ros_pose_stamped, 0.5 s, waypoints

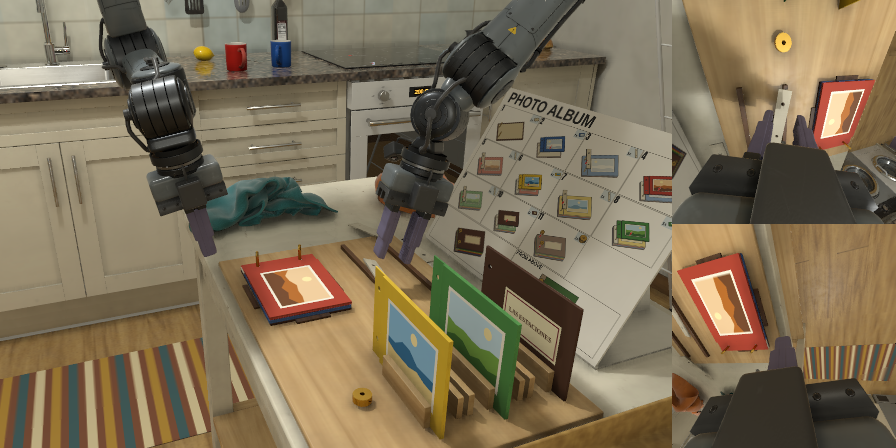R 308 -39 907, -6 20 -98, 33 -92 -21, 0. L 300 234 890, 11 -28 -95, 16 -94 30, 31. Base. Camera 1111 113 1283, -92 4 -40, 4 100 1
right_pose: {position: {x: 0.3081, y: -0.0392, z: 0.9068}, orientation: {x: -0.980, y: -0.168, z: 0.015, w: 0.102}}
right_gripper: {position: 0.0000}
left_pose: {position: {x: 0.3001, y: 0.2342, z: 0.8899}, orientation: {x: 0.984, y: 0.087, z: 0.044, w: 0.148}}
left_gripper: {position: 0.0312}
base: {forward: 0.0000, left: 0.0000, turn_left: 0.000}

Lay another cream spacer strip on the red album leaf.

right_pose: {position: {x: 0.3078, y: -0.0390, z: 0.9068}, orientation: {x: -0.980, y: -0.168, z: 0.015, w: 0.102}}
left_pose: {position: {x: 0.3070, y: 0.2250, z: 0.8501}, orientation: {x: 0.986, y: 0.088, z: 0.035, w: 0.140}}
left_gripper: {position: 0.0282}
base: {forward: 0.0001, left: -0.0001, turn_left: 0.000}
